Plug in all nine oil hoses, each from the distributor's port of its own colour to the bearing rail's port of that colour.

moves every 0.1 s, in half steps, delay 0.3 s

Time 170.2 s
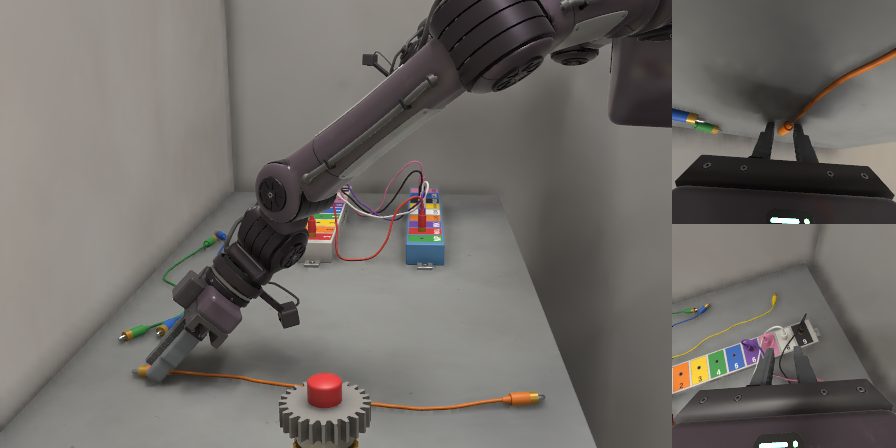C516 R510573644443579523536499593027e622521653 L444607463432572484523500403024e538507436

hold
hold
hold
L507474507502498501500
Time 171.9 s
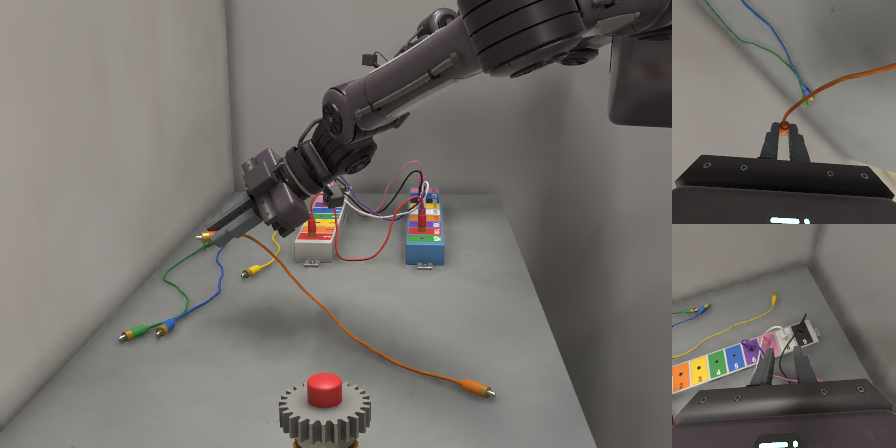C516 R510573644443579523536499593027e622521653 L459575504418556505534556424013e542504430

L570500603552482500500
L572498599554480496500
L573498598555478492500
L576500594553478491500
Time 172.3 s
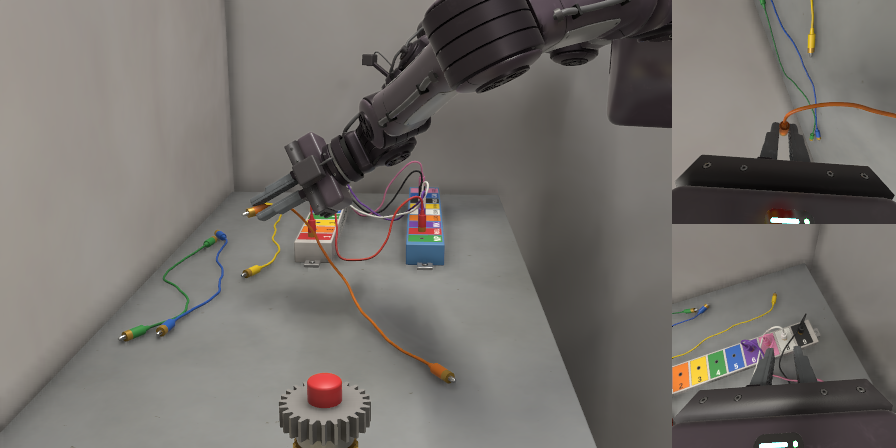C516 R510573644443579523536499593027e621521653 L475574530414550515541582461013e533511442

L577500593552476488500
L578498591554476486500
L580500588554474482500
L580500585553472481500
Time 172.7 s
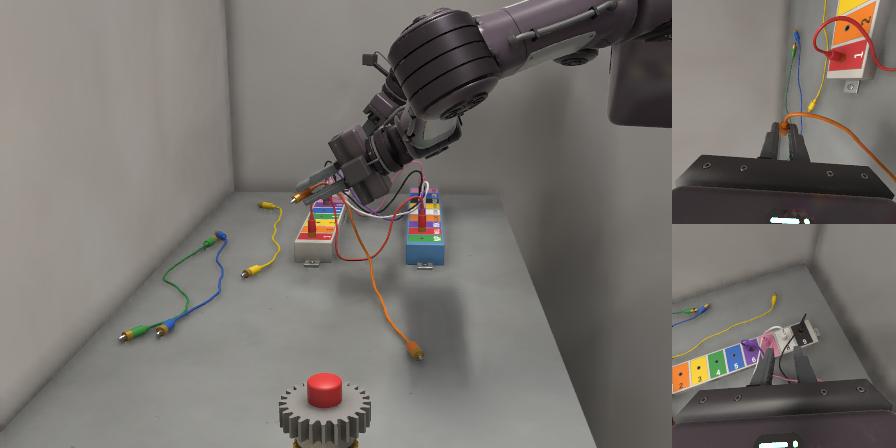C516 R510573644443579523536499593027e622521653 L488574549414548519549587499013e528517454

L582500582550472477500
L581498579550472474500
L583500577549470471500
L583500577548468470500
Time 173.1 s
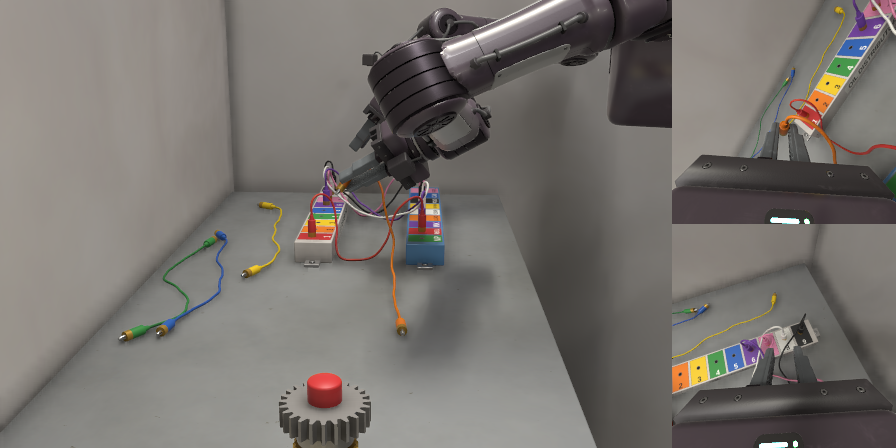C516 R510573645443579523536499593027e622521654 L508574572417551522555569547013e525527479

L582500575546468469500
L579504568542470468500
L567514554534474472500
L552526541525480478500
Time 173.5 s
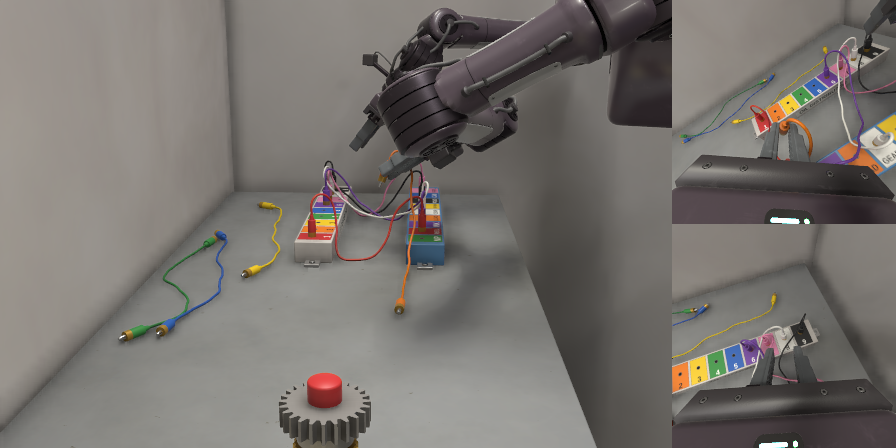C516 R510573645443579523536499593027e622521654 L523574587423559524552538577013e529535494

L532540525518486485500
L518552510510494492500
L509552501504498498500
L504542498
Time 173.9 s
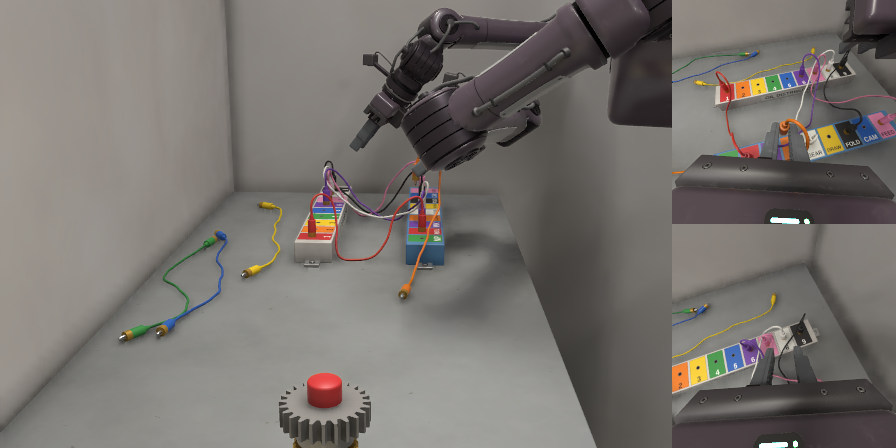C516 R510573645443579523536500593027e621521653 L538578600431568525539506592013e538543508

L501528498
L501516498
hold
hold
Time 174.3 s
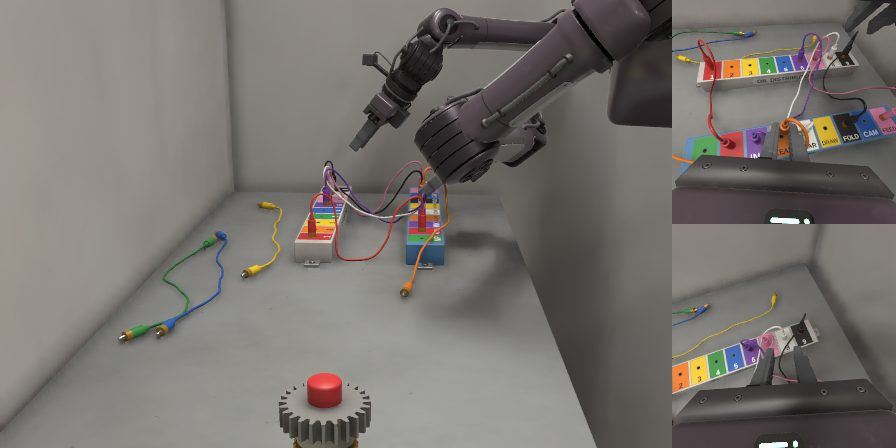C516 R510573645443579523536499593027e621521653 L540588602433569526536500593013e542547508

hold
hold
hold
L500500493
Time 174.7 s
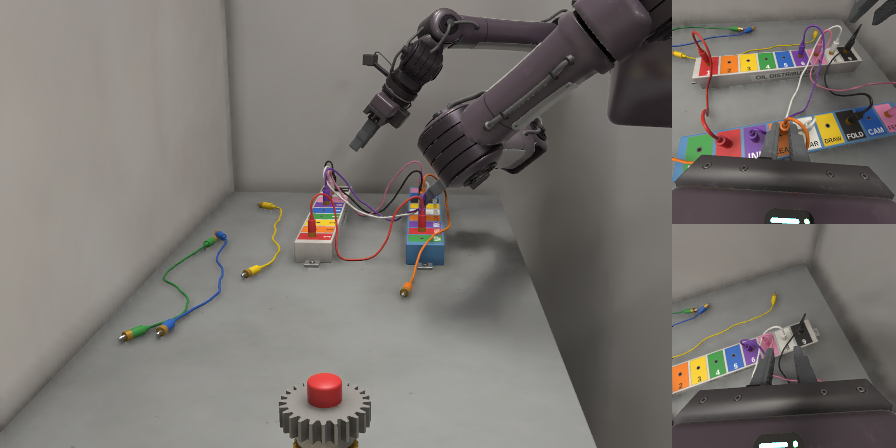C516 R510573645443579523536500593027e621521653 L540591602433569526536500593013e543548508

L499500492
L499498494
hold
hold
L501502498
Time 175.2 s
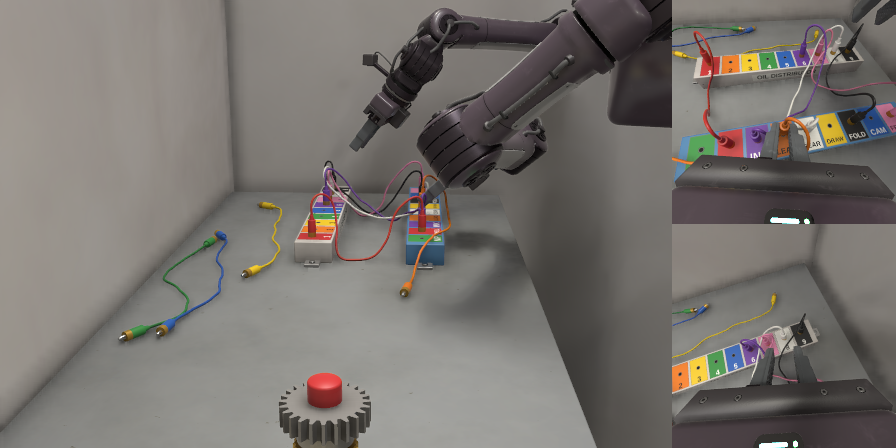C516 R510573645443579523536500593027e621521653 L540591601433569526536501593013e542548507

L500508497
L500510497
L501510498
L504510498
L505512496
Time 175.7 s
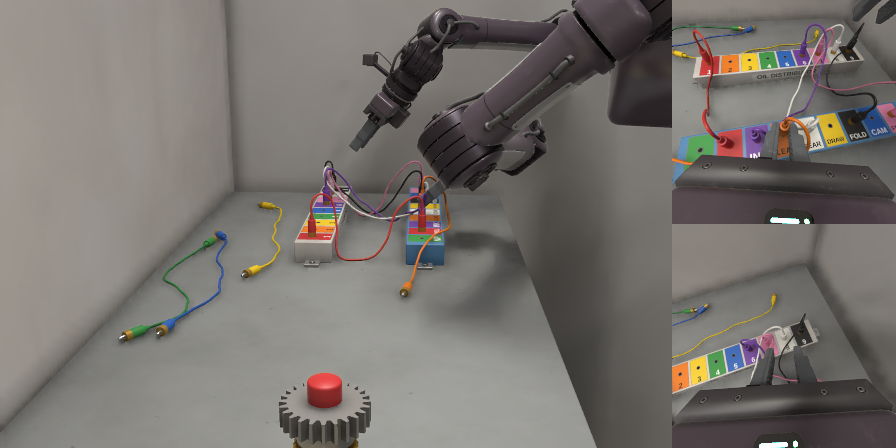C516 R510573645443579523536500593027e621521653 L540592602433569526536501593013e543548507

L502510497
hold
hold
L502510497500500497500
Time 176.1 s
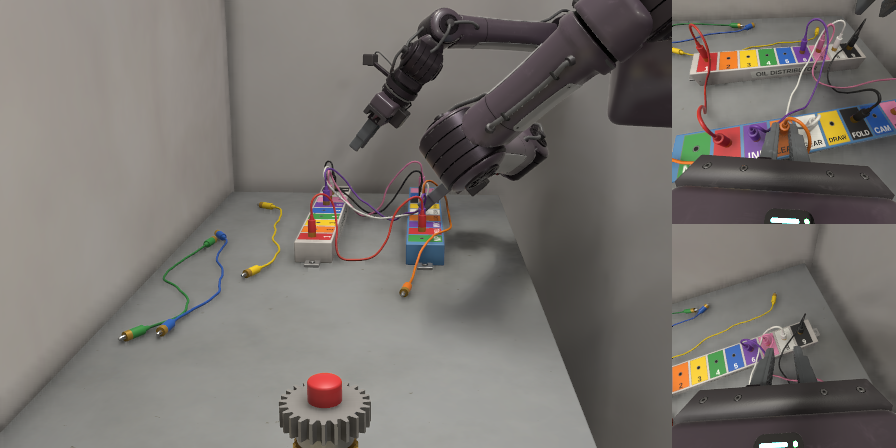C516 R510573645443579523536500593027e621521653 L540594602432569526536500593013e543549508

L505516496
L505516496498500496500
L505514496
hold
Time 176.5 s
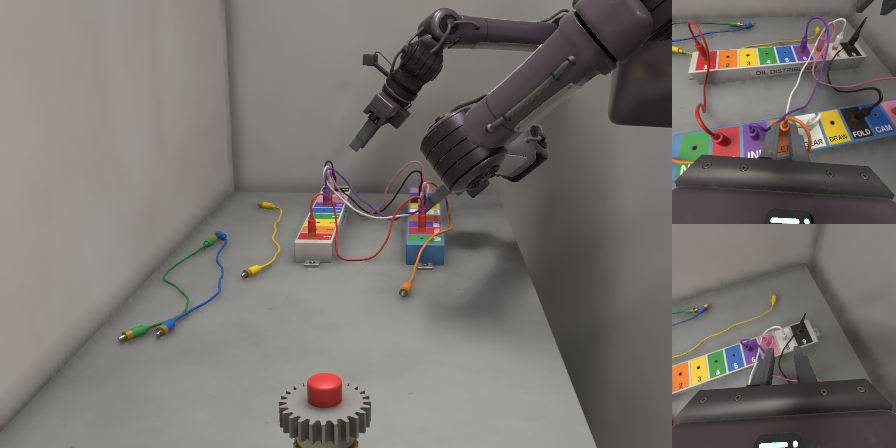C516 R510573645443579523536500593027e621521653 L540595602433569526536500593013e544549507

hold
hold
L502504497
L502496497498500499500
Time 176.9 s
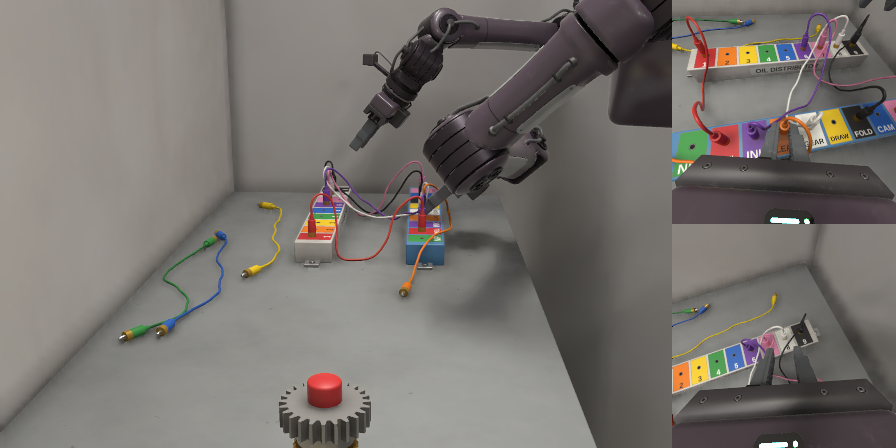C516 R510573645443579523536499593027e621521653 L540596602433569526536500593013e544550508

L501494498500500500500
hold
hold
L502496497502500501514
hold
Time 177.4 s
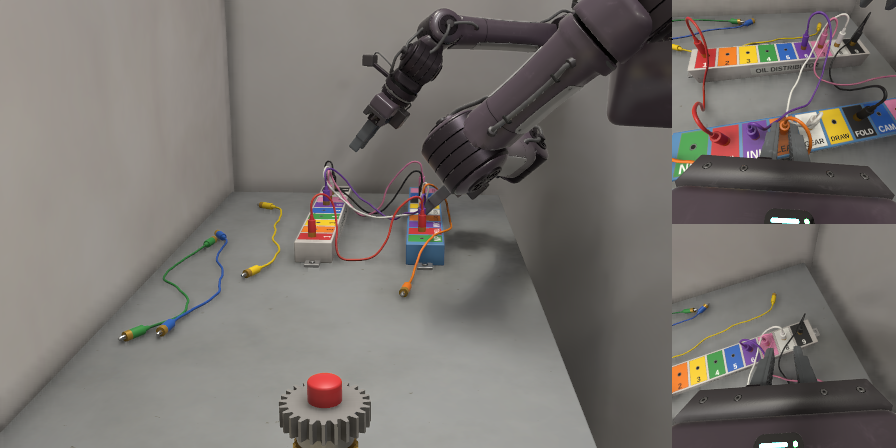C516 R510573645443579523536500593027e621521653 L540596602433570525536501593013e544550507

L502498497
hold
hold
hold
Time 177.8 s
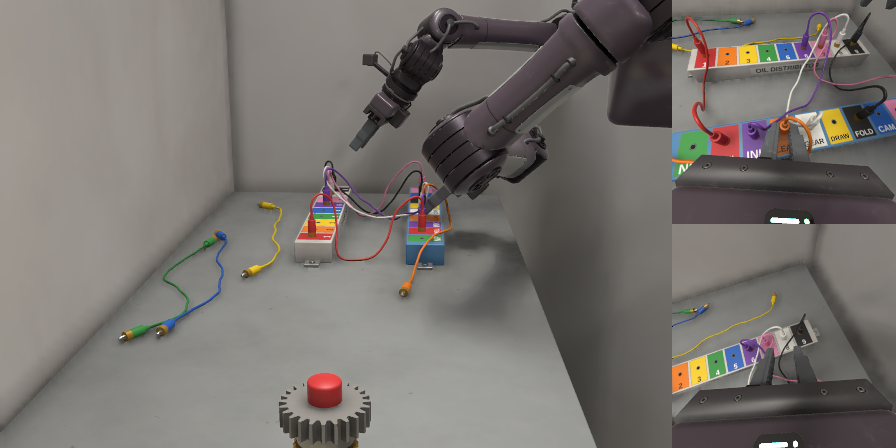C516 R510573645443579523536500593027e622521653 L540596602433570525536501593013e544550507

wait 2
L501498498
L509486494
L525464488504500498500
L534440487507494493500
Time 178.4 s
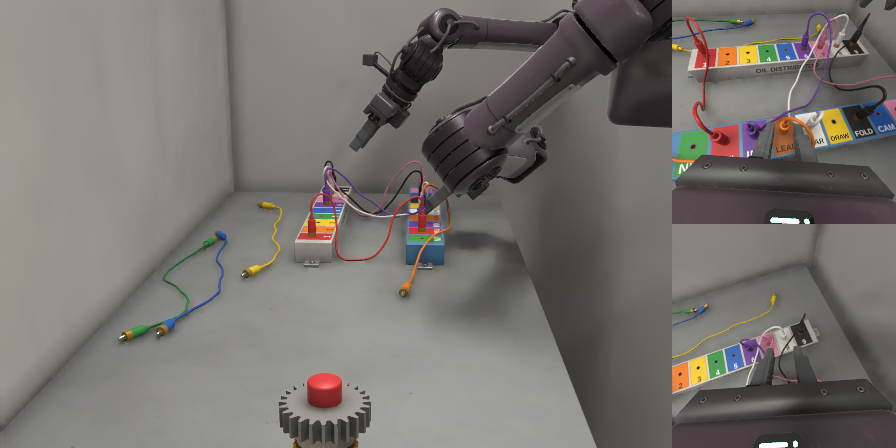C516 R510573645443579523536500593027e621521653 L540595602433570525536501593027e544549508

L532420489515484486500
R504500488504490498500 L522406493526474477500
R507504469510472492500 L503402495537464468500
R511506446518454488500 L480408486545456461500
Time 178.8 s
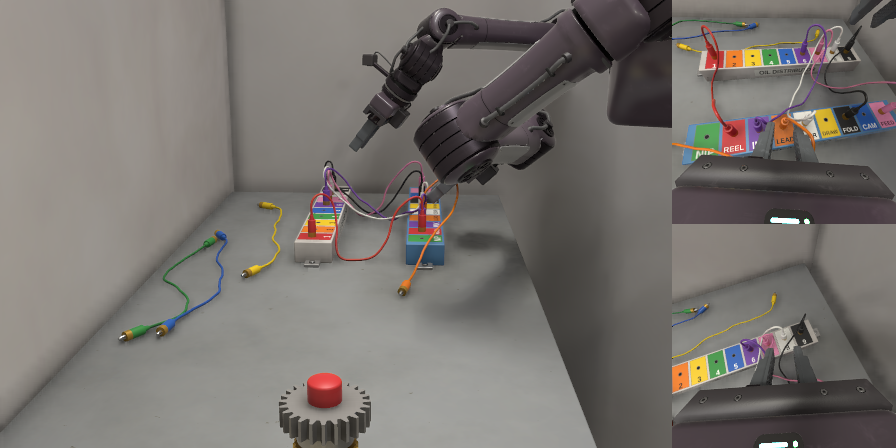C516 R510573645443579523536500593027e621521653 L545584600435572526530493595026e541545509

R512506430524440487500 L458424473547452457500
R511504422526432487500 L441438459547448457500
R513502419528428488500 L432450447546444459500
R514500417529424491500 L427460437543444459500e508522450
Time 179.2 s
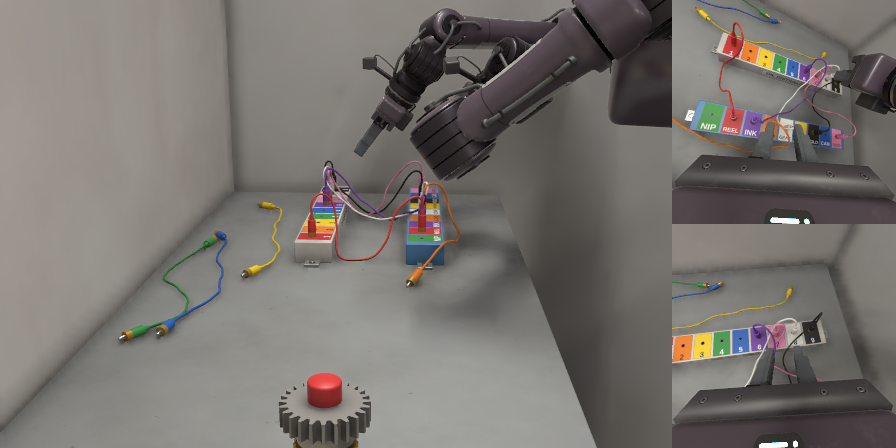C516 R512575635443581514505486599027e621520654 L542565597448580532494459591027e540547505

R517500417526424494500 L425466426542444461500e522532447
R517498417527424497500 L422474413540442464500e545548443
R515498415527422500500 L418482401539438466500e566558448
R514498414528422502500 L417490388539438466500e575556460
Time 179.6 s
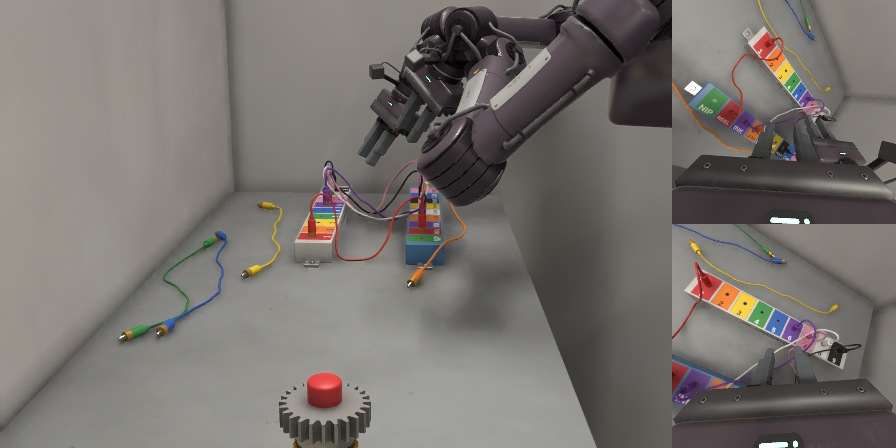C516 R515575617445583500451468581027e619518653 L526555584459582540444443560027e543553493

R515500415525424506500 L420498378537438468500e574546471
R514498417523424509500 L425504370533436470500e573538480
R516498418524422512500 L433510363532434471500e572532492
R516498418524422514500 L440516355531434473500e569528502
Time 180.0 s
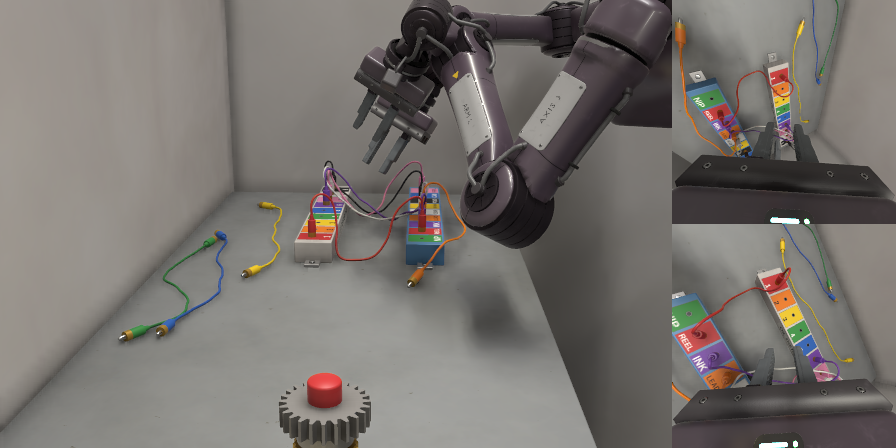C516 R518575599448584485417454532027e615517652 L508553560461580546413452510027e558564483

R516498418523424516500 L447520348529432476500e557520506
R516498418521424519500 L460522345527432480500e550516508
R516498418520424524500 L473522344525432481500e540510501
R516498418519424525500 L487520354521436483500e535508505
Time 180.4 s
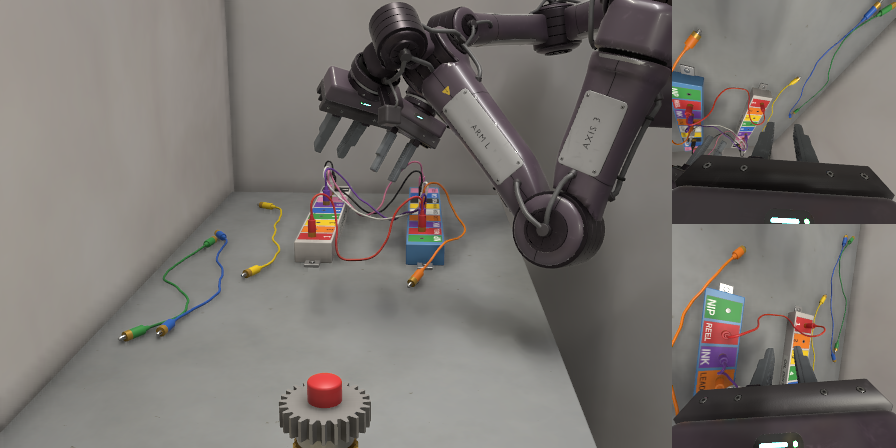C516 R520575583452583472418446480027e611516651 L496555533456577545412472463027e570569482

R517498419518426527500 L500516375516442487500e532506500
R516500421517426531500 L508514405511454491500e521504491
R514504424515426535500 L508510437508470496500e512500486
R514514434514428536500 L507504466504482498500e504500491
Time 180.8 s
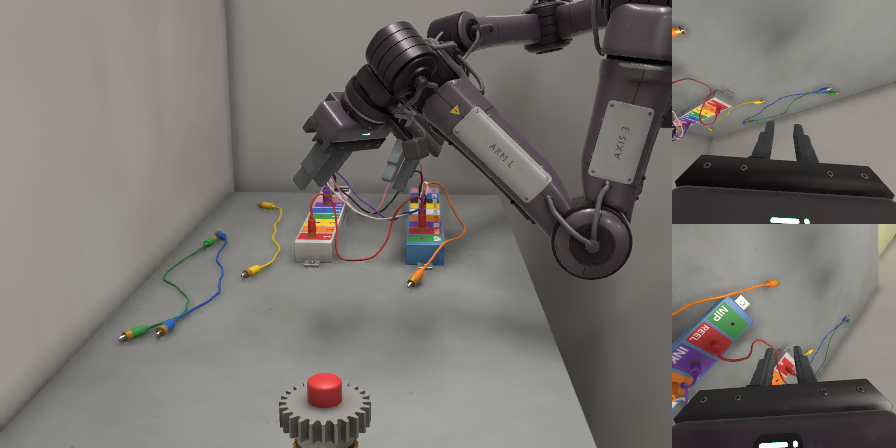C516 R523575565458581458454441433027e606515648 L491559501446576536439493421027e580572483

R512524445512430538500 L504502488
R511536456512430542500
R507544469511430544500
R507538480508448535500e490504490
